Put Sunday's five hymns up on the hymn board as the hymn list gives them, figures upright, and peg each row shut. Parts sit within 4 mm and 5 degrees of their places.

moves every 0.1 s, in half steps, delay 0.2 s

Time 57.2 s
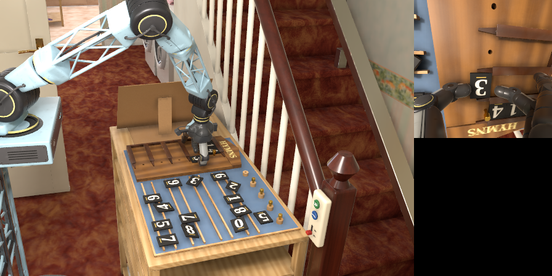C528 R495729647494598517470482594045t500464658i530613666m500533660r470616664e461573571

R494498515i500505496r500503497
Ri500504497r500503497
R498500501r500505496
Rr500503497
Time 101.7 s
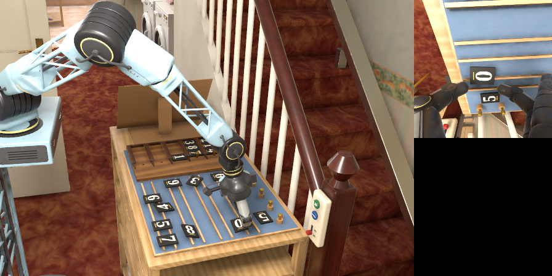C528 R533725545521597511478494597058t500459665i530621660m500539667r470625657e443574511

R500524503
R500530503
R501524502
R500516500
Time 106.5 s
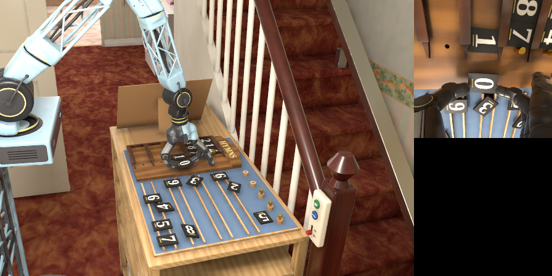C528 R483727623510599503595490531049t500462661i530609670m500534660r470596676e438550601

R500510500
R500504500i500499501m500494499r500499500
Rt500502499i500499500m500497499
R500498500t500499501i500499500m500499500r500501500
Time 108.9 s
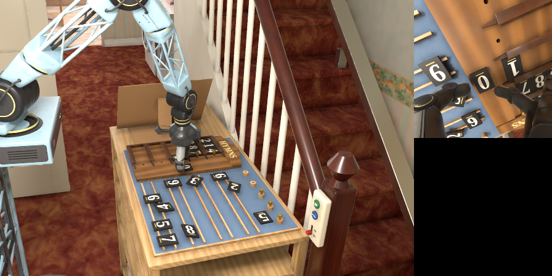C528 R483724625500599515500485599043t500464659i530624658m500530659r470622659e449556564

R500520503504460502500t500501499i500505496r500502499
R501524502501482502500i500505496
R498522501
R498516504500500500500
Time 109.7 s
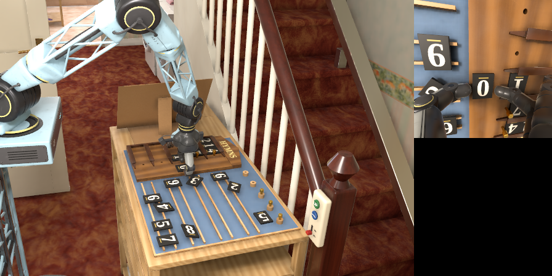C528 R483729626495598517470483594044t500465658i530623658m500533660r470623658e455566556

R485498551e505500537
R483500558
R483500558
R483500552
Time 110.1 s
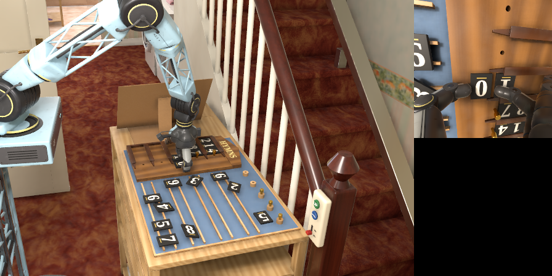C528 R480729635495598516470483594044t500465658i530623658m500533660r470623659e456565563

R486498540
R490500526
R495500517
hold
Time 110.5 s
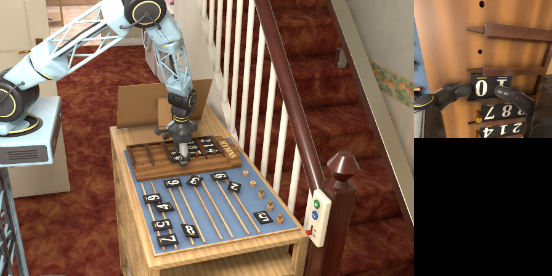C528 R477729644495599516470483594044t500465658i530623658m500533660r470623659e456565572

hold
hold
R499488498t500499500m500501500
R499476493
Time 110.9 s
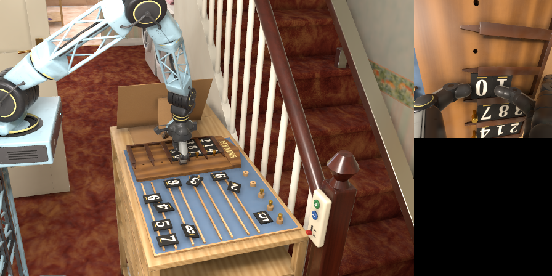C528 R477729646495599516470483594044t500465658i530623658m500533660r470623659e456565573

R500468472
R497470446499500498500t500499500m500501500
R496478416497500500500
R494488391497500500500
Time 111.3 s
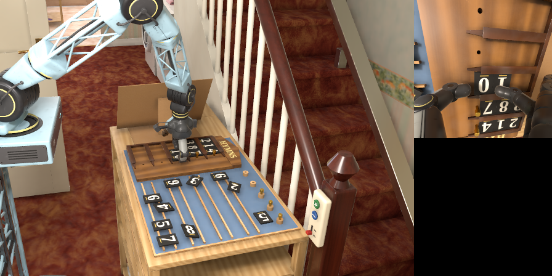C528 R476724640495599516470483594046t500464658i530623658m500534660r470623659e453561568

R494496379496500501500
R496500377494500499500
R494500381494500499500e473486429
R495500380494500499500
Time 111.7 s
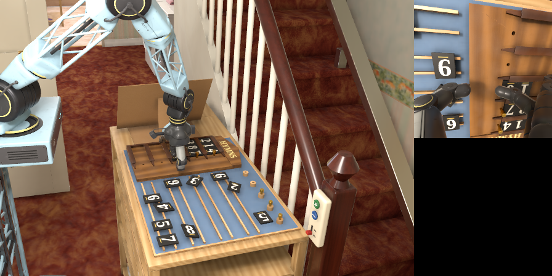C528 R475722620496599514470485594047t500464658i530623658m500534660r470623659e449557557

R496500377494500499500
R494500379
R494500381494500499500
R494500379494500499500
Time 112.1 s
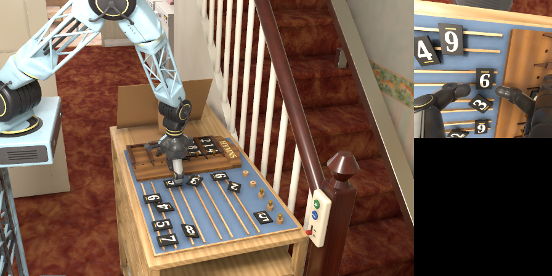C528 R475722596497599511469488594047t500464658i530623658m500534660r470623659e443554543

R494500379494500499500
R495500380494500499500
R494500379494500499500e461498439
R495502383493500498500e461500439
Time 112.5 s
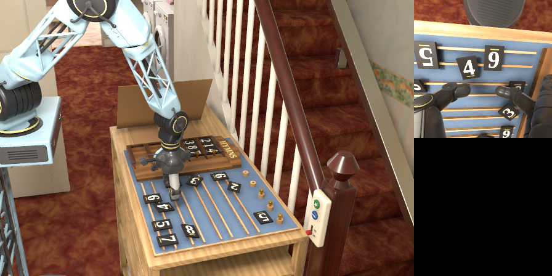C528 R473722568497600508469492595047t500464658i530623658m500534660r470623659e433552526

R495504396e467502450
R495506414496500498500e475502463
R498508440
R498510463496500498500
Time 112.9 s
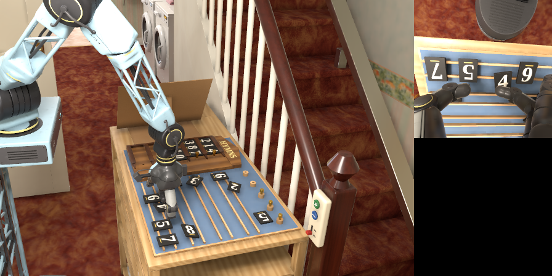C528 R473723547499600505468495595047t500464658i530623658m500534660r470623659e426552514

R500508482
R501502494497500500500
hold
hold
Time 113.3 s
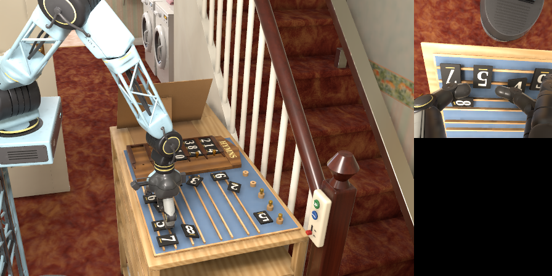C528 R473725541499600504468496595047t500464658i530623658m500534660r470623659e425553513

R500514503500502500500
R501530504
R501534504
R500528500
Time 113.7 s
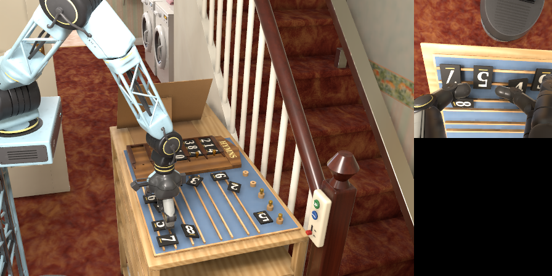C528 R473727542499600504469496595047t500464658i530623658m500534660r470623659e428554514

R500518500
R500510500
R500504500
hold
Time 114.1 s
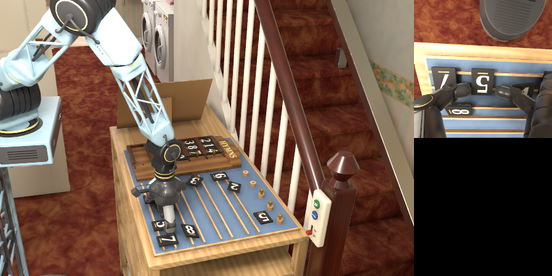C528 R473732542499600504470496595047t500464658i530623658m500534660r470623659e432557515

R500500500
Rm500498500r500502498
Rt500504500m500495500
hold
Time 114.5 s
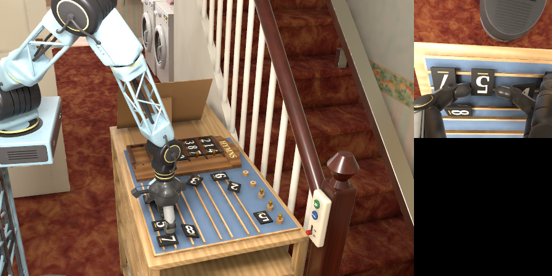C528 R473732542499600504469496595047t500464658i530623658m500534660r470623659e432557515

Rm500495500
Rt500504500m500495500
Rt500505500m500495500
Rt500505500m500495500
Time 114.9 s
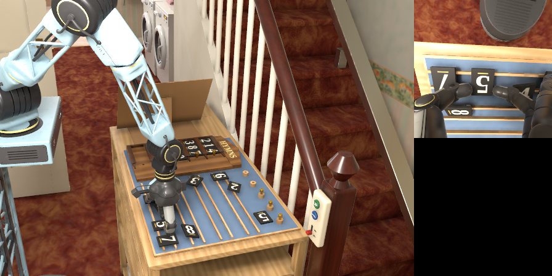C528 R473732542499600503469496595037t500468658i530623658m500528660r470622660e432557515

Rt500501499i500501499m500497499
Rt500503498i500498502m500494497r500499500
Rt500504497i500493505m500491496r500495504
Ri500491508r500492506
Rt500506498i500491507r500493505
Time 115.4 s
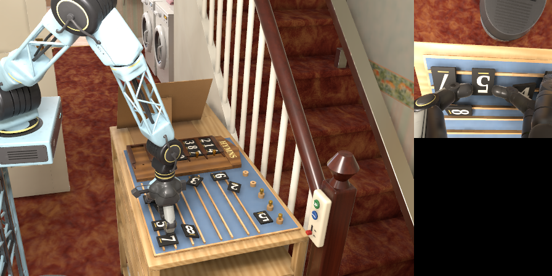C528 R473732542499600503469496595037t500468658i530622660m500528660r470620662e432557515

Ri500494504r500495503
Ri500495504r500497502
Ri500494504r500497502
Ri500494504
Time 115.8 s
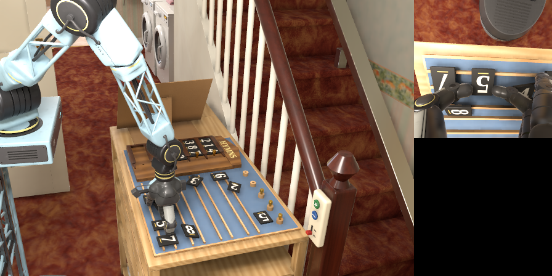C528 R473732542499600504469496595036t500468658i530611668m500528660r470610668e431557514

R500498497t500505498i500496503m500492497
R500492497i500496502m500493497
R500476500
R500460513t500504498i500499500
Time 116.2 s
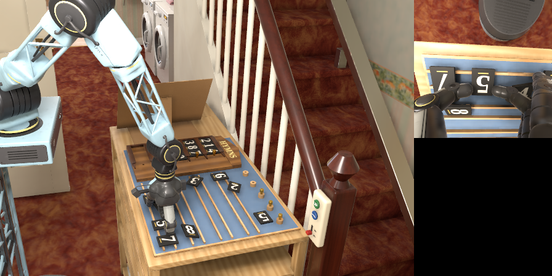C528 R473731542499600505469495595036t500468658i530609670m500528660r470609670e431557513

R505456545i500497502r500503498
R510468579501500502500i500495502r500504497
R516484608504500502500i500496502m500494498r500505497
R519494624504500502500e540506552
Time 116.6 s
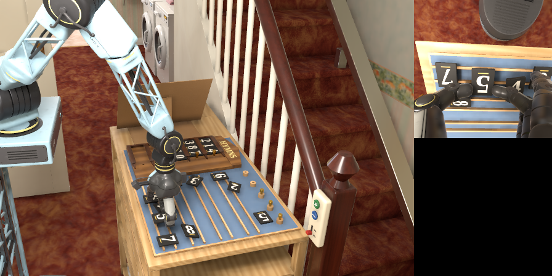C528 R473725545500600504469496595036t500468658i530605671m500528660r470604673e428552516

R519498631504500502500i500497501r500506496e545512556
R521500633507500502500i500498501e547514557
R518500630507500502500e545516559
R518500630507500502500
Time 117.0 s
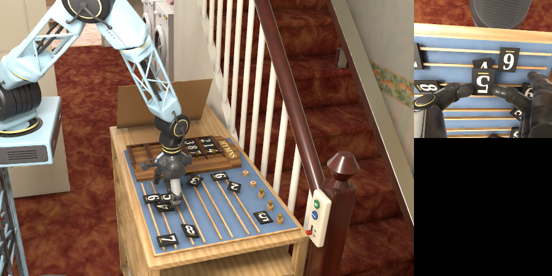C528 R477723573498600506470493595036t500468658i530600674m500528660r470608670e437553531

R518500633507498502500
R518500633508500501500
R520500629507500499500
R517500623506500501500
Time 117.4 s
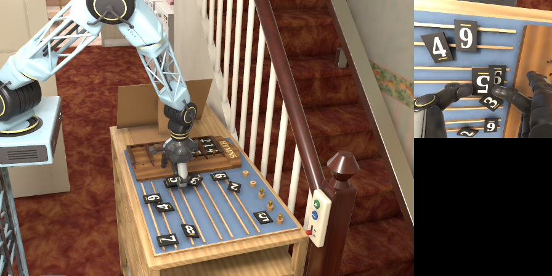C528 R480723599496599510469489595036t500468658i530599674m500528660r470608670e446557544

R515502607507498502500
R511504586
R508508558506500501500
R505510537
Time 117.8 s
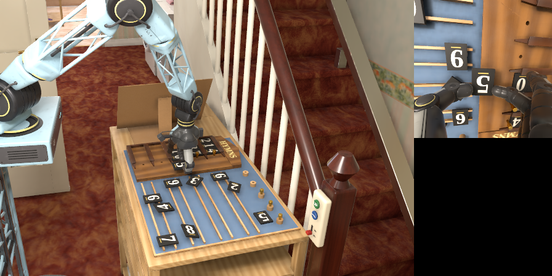C528 R483723621495599514470486594036t500468658i530599674m500528660r470608670e451560553

R504508517
R501504504503500500500
hold
R499500498502500499500
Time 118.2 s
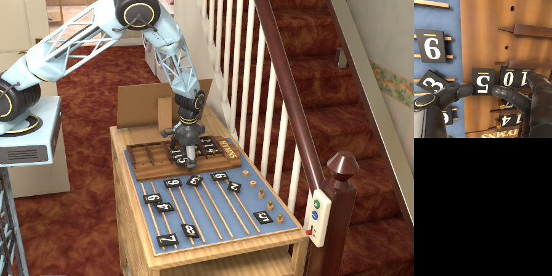C528 R485725630495599516470483594036t500468658i530599674m500528660r470608670e455564558

hold
hold
R500510503
R499522506500502500500
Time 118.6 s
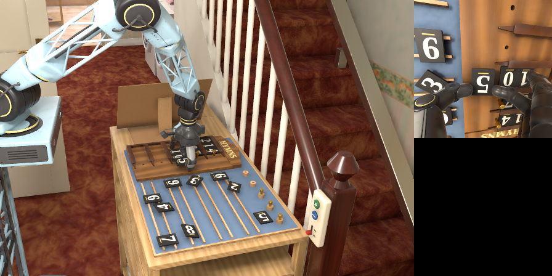C528 R484725630495598517470483594036t500468658i530599674m500528660r470608670e454564558

R498524507
R500518503t500503499i500501500m500495498
Rt500501500i500501500m500498500r500501499
Rt500499500i500499500m500501500r500501500
